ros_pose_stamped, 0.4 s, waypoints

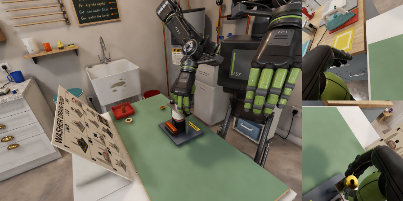R 459 -121 157, 0 3 -100, 99 12 0, 18, tips 15 30 124, 24 61 125, 6 64 126, -10 42 56, -22 42 51. L 527 96 304, 0 0 -100, -100 0 0, 96, tips 15 12 123, 21 -106 124, 4 -106 125, -13 -107 122, -28 -104 102. Base. Camera 910 131 496, -62 -61 -49, -64 76 -12
right_pose: {position: {x: 0.4590, y: -0.1215, z: 0.1574}, orientation: {x: -0.663, y: -0.748, z: -0.009, w: 0.011}}
right_gripper: {position: 0.0176}
right_thumb: {thumb_x: 0.0147, thumb_y: 0.0300, thumb_z: 0.1236}
right_index: {index_x: 0.0241, index_y: 0.0609, index_z: 0.1251}
right_middle: {middle_x: 0.0060, middle_y: 0.0645, middle_z: 0.1259}
right_ring: {ring_x: -0.0101, ring_y: 0.0424, ring_z: 0.0561}
right_little: {little_x: -0.0218, little_y: 0.0421, little_z: 0.0509}
left_pose: {position: {x: 0.5273, y: 0.0958, z: 0.3036}, orientation: {x: 0.707, y: -0.707, z: -0.001, w: 0.001}}
left_gripper: {position: 0.0960}
left_thumb: {thumb_x: 0.0150, thumb_y: 0.0120, thumb_z: 0.1231}
left_index: {index_x: 0.0211, index_y: -0.1056, index_z: 0.1242}
left_middle: {middle_x: 0.0040, middle_y: -0.1062, middle_z: 0.1253}
left_ring: {ring_x: -0.0126, ring_y: -0.1069, ring_z: 0.1215}
left_little: {little_x: -0.0282, little_y: -0.1044, little_z: 0.1022}
base: {forward: 0.0000, left: 0.0000, turn_left: 0.000}

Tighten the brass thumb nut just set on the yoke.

right_pose: {position: {x: 0.4588, y: -0.1243, z: 0.1574}, orientation: {x: -0.931, y: -0.365, z: -0.004, w: 0.010}}
right_gripper: {position: 0.0027}
right_thumb: {thumb_x: 0.0150, thumb_y: 0.0400, thumb_z: 0.1207}
right_index: {index_x: 0.0221, index_y: 0.0537, index_z: 0.1232}
right_middle: {middle_x: 0.0058, middle_y: 0.0548, middle_z: 0.1226}
right_ring: {ring_x: -0.0105, ring_y: 0.0420, ring_z: 0.0565}
right_little: {little_x: -0.0212, little_y: 0.0413, little_z: 0.0515}
left_pose: {position: {x: 0.5262, y: 0.0949, z: 0.3045}, orientation: {x: 0.707, y: -0.707, z: -0.002, w: 0.000}}
base: {forward: -0.0001, left: 0.0000, turn_left: 0.000}
